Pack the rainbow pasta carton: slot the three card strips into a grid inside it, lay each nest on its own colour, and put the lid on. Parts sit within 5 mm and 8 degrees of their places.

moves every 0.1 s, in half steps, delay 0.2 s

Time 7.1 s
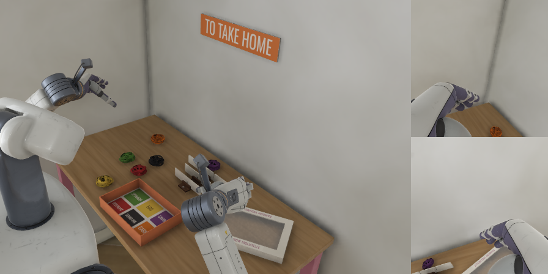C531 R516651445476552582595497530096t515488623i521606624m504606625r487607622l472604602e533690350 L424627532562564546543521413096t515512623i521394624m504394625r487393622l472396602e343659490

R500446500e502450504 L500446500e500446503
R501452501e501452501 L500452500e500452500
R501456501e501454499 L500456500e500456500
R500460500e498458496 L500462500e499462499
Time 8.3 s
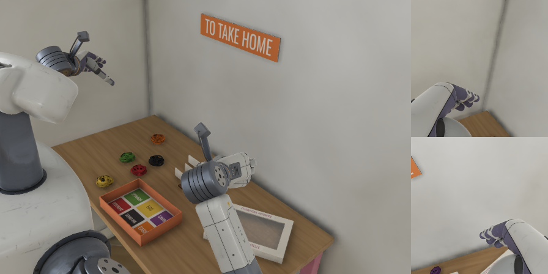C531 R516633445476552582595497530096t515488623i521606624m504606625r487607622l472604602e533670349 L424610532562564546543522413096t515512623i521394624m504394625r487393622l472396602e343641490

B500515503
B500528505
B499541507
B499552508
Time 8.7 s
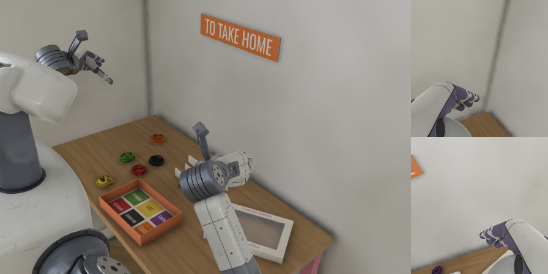C531 R514633447475552582595497531096t515488623i521606624m504606625r487607622l472604602e531670351 L422609534561564547544522413096t515512623i521394624m504394625r487393622l472396602e342641491

B500560510
B501564511
B501567512
B502568511
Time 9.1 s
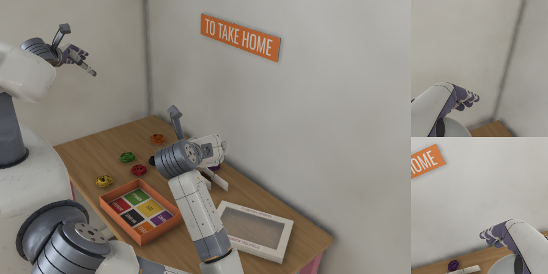C531 R497633467473552581594497533096t515488623i521606624m504606625r487607622l472604602e519670369 L403609551560563548546522414096t515512623i521394624m504394625r487393622l472396602e326641505

B502565511
B502560510
B502552509
R504500496 B502542507
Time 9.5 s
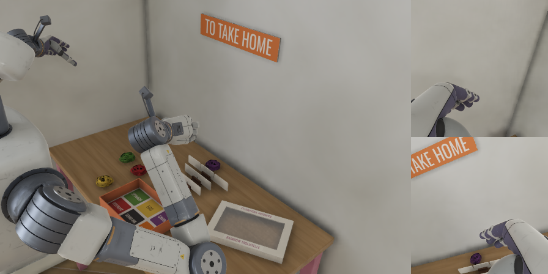C531 R477633491471553580593497536096t515488623i521606624m504606625r487607622l472604602e502670394 L380610573559564550549521415096t515512623i521394624m504394625r487393622l472396602e305641524

B502530506
B502516503
hold
hold
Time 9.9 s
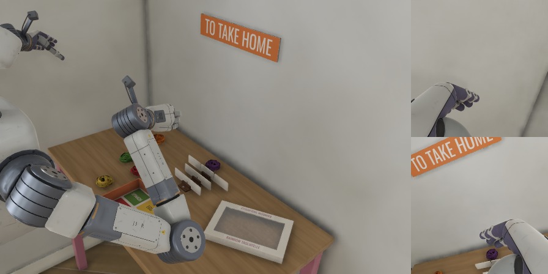C531 R465633506469553579592497538096t515488623i521606624m504606625r487607622l472604602e491670411 L366610586558563551550521416096t515512623i521394624m504394625r487393622l472396602e291641536

hold
hold
hold
hold
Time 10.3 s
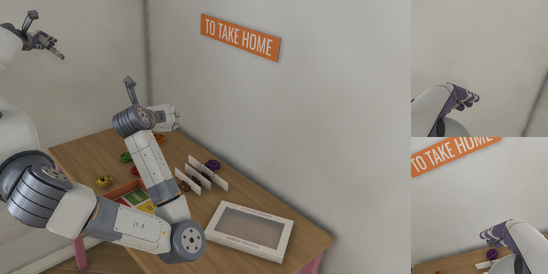C531 R466633505469552580592497538096t515488623i521606624m504606625r487607622l472604602e490670412 L367609585558563551550522416096t515512623i521394624m504394625r487393622l472396602e290641537

hold
hold
hold
hold
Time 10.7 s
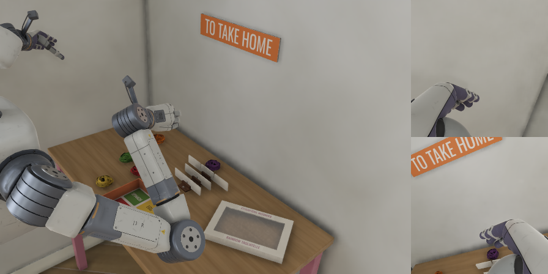C531 R465633506469552579592497538096t515488623i521606624m504606625r487607622l472604602e490670412 L367609585558564551550522416096t515512623i521394624m504394625r487393622l472396602e290641537

hold
Li499500500m500505500r500501500
Li497500500m500529496r500518501l500505503
Li496500500m501553477r501547490l503533506
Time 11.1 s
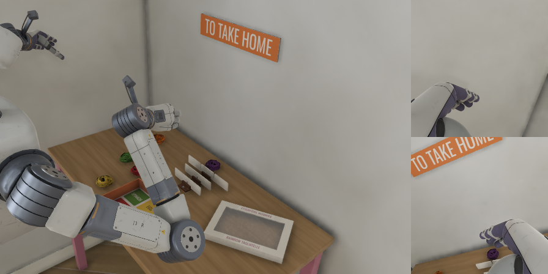C531 R465633506469552579592497538096t515488623i521606624m504606625r487607622l472604602e490670412 L367609585558564551550522416096t515512623i521394624m504394625r487393622l472396602e290641537

Li495500500m502552460r502562461l507560489
Lm502530456r502543450l507556460
Lr501516458l502528455
Lm500501489r501502481
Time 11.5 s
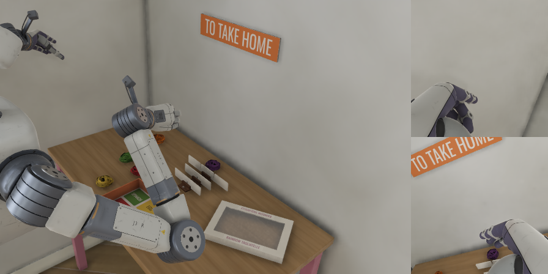C531 R465633506469552579592497538096t515488623i521606624m504606625r487607622l472604602e490670412 L367609585558564551550522416074t515512623i516395624m505452594r489453597l477446601e290641537

Lm500501497l500498491
Lr500500498l501500496
Lr500500499
Ri498500500m500487500r500495501
Ri496500500m500461491r500472499l501485506
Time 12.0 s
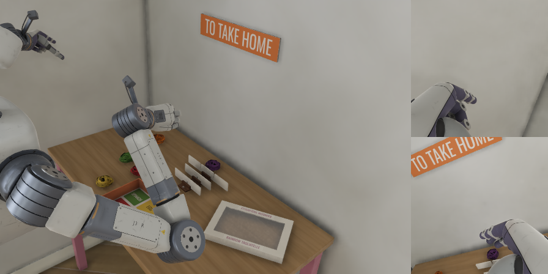C531 R465633506469552579592497538096t515488623i521606624m504606625r487607622l472604602e490670412 L367609585558563551550522416072t515512623i515395624m506457575r490460567l478461562e290641537

Ri495500500m501444468r501440477l505454502
Rm502455454r502442452l507437477
Ri498500500m502478461r505468448l506454454
Rm501495480r502494469l504483458
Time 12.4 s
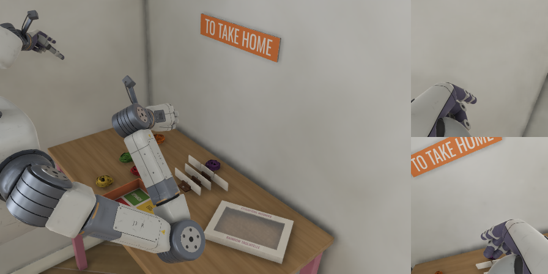C531 R465633506469552579592497538082t515488623i517606624m504565614r485572618l473584609e490670412 L367609585558564551550522416072t515512623i515395624m506457575r490460566l479461560e290641537

Rr500500490l501500481
Rm500500498r500500498l500502495
Rr500500498l501500498
hold
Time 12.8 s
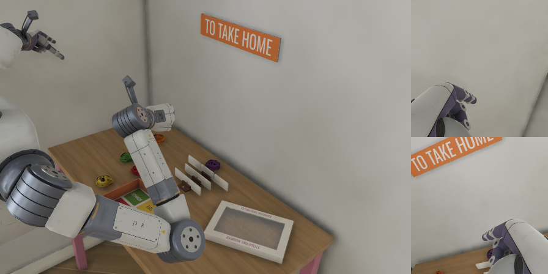C531 R465633506469552579592497538072t515488623i515605624m506544575r490540568l478538562e490670412 L367609585558563551550522416072t515512623i515395624m506457575r490460566l479461560e290641537

Rr500500499l500500498
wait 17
R507512507499500499500t500508502i500493502 L507508498501506501500t500492502i500514502
R518526516496498499500t500512501i500489501 L518518498503512503500t500488502i500517502
R533546529490496496500t500512501i500487501 L532534497506522505500t500488501i500515501
R545562540488496495500t500511500i500488500 L542546495506532508500t500489500i500511500
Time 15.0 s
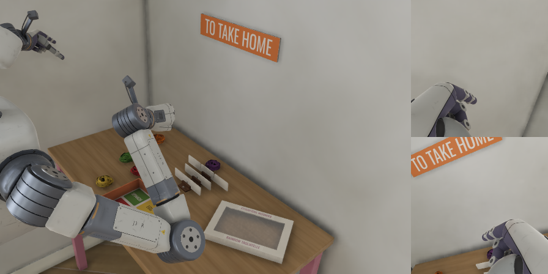C531 R466633506469553579592497538070t515489624i515604624m506544574r490540566l478539559e490671412 L367610585558564551549522416068t515511624i515398625m506457575r490460566l479461560e290641537

R554576548487496494500t500511500i500488500 L548556494508538509500t500491500i500511500
R557582551485496492500t500511500i500488500 L552558493508540509500t500490500i500511500
R557580551485494492500t500511500i500488500 L552556490509540508500t500490500i500511500
R559582550485494492500t500510500i500488500e503496500 L552558490509540508500t500491500i500513500e497542470
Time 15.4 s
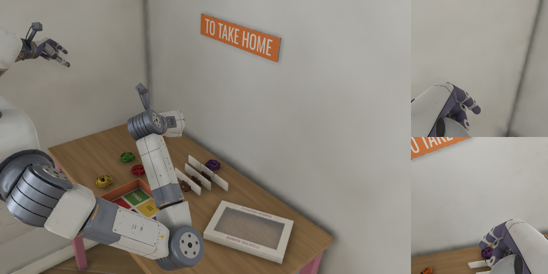C531 R474645513469559574591497541045t515505625i515586626m506544574r490540566l478539559e489673409 L375618584564565541531528409043t515495625i515418626m506457575r490460566l479461560e291651533

R559582550485494492500t500509500i500488500 L550558489509540508500t500491500i500511500
R561582552485496492500t500509500i500489500 L552558487508540509500t500491500
R557580553485496492500t500510500i500495500 L549556485509540508500t500490499
R557580553485496492500t500501499i500497499 L547558483509540508500t500498499i500503499
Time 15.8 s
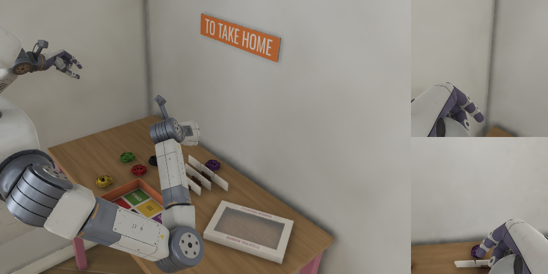C531 R485662523469568566589497545024t515518625i516571626m506544574r490540566l478539559e490673408 L386630581569567527504534406024t515484625i515432626m506457574r490460566l479461560e290659528

R557582553485494492500t500510498i501488497m500500498r500500499l501500499 L546558482509540508500t500493498i501509497m500500499r500500499l500500498
R558582552485494492500t500503499i500497499m500499500r499500500l501500500 L546556479508540509500t500496500i499500500m500499500r500500499l500500499
R560582553485494492500t501513497i501490497m500500499r500500499l500500499 L545556476508540509500t500497501i500497501r500499500
R557580553485496492500t500500501i499506502m500500501r500500501l500500501e493478556 L545556473508540509500t499498501r500500501e489470509
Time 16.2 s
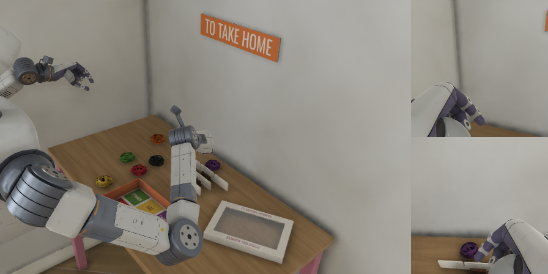C531 R497678533470576558587497549012t515526624i516562625m506544574r490540566l478539559e489672414 L395641577570570512476539411013t515476624i516438625m506457574r490460566l479461560e289662525

R554576551485496492500t500503500i500498500m500501500r500501500l501500500 L544556472509540508500t500495499i501505499m500500499r499500500
R549570547487496491500t499495502i499506502m500500501r500500501l500500501 L541556469509540508500t500498500i499500500m500501500r500501500
R537556536490496493500i499504501 L539558465508540509500i499499500
R526536525493498496500t500497501 L540556464509540511500
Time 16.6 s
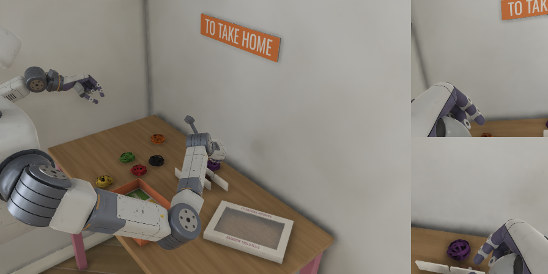C531 R508695542472583548585499552005t515532623i516560625m506544574r490540566l479539559e487668425 L404652572567574497450541424010t515471624i516437625m506456574r490460566l478461559e288657526

R514516515t500499500 L537556461510540509500r500499500
L537556458509540508500i500499500
L533556457508540509500
L533556457508540509500
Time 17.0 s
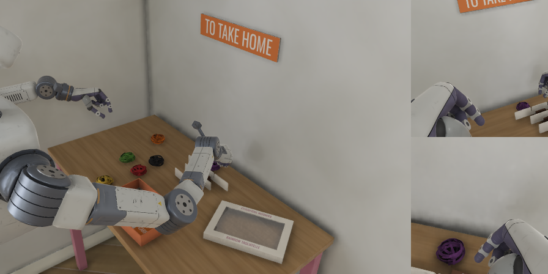C531 R514703548473586543584499554009t515529624i515564626m506543574r490540566l478539560e485665433 L412664564559579484429541443009t515471625i515437625m506457575r490460566l478461559e288647533

L534556453508540509500
L535558448509540508500
L534556447510540509500
L532556446509540511500
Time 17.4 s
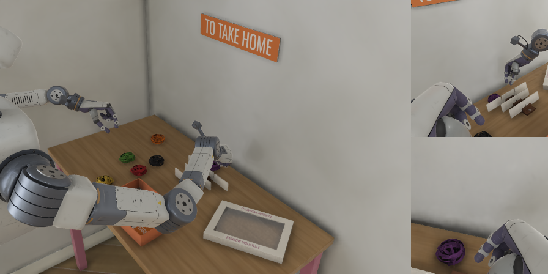C531 R514703548473586543584499554009t515529624i515564626m506543574r490540566l478539560e484665433 L418676555548584474414539466009t515471625i515436625m506457575r490459566l478461559e295651537

L531554447509538511500
L527552452508536509500
L522540461506530505500
L516526474504520504500
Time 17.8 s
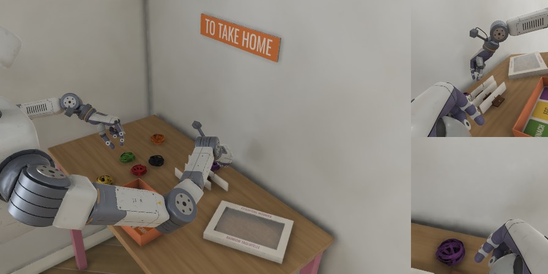C531 R514703548474586543584499554009t515529624i515564626m506543574r490540566l478539560e484665433 L424687544534588468406534493009t515471625i515436625m506457575r490459566l478461559e307663538

L506514487
hold
L499500499500500500500
hold
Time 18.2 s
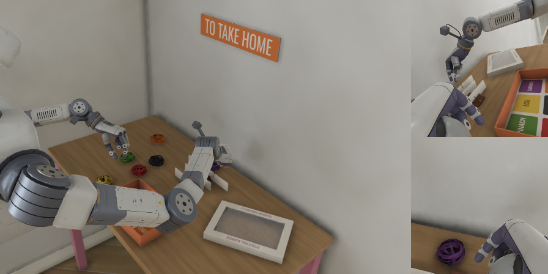C531 R514703548474586543584499554009t515529624i515564626m506543574r490540566l478539560e484665433 L427693538526590467405531509009t515471625i515436625m506457575r490459566l478461559e313668539

L500500500
R499508499
R497522497
R494538497
R494548497
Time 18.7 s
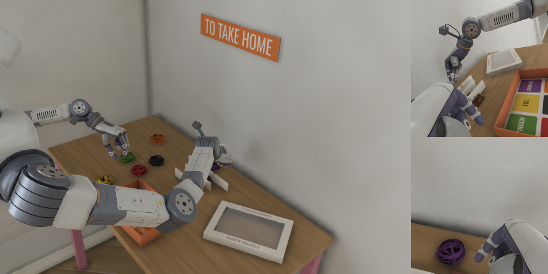C531 R514704548474586543584499554009t515529624i515564626m506543574r490540566l478539560e484665433 L427693538526591467405531509009t515471625i515436625m506457575r490459566l478461559e313668539

R496548499
R497542500
R497530500
hold
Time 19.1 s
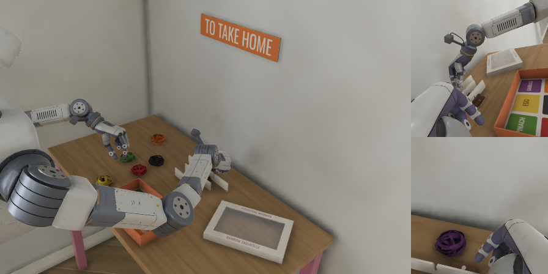C531 R513712547473586543584499554009t515529624i515564626m506543574r490540566l478539560e482668433 L427693538526590467405531509009t515471625i515436625m506457575r490459566l478461559e313668539

R501502499
hold
Rt500505500i501494500
hold
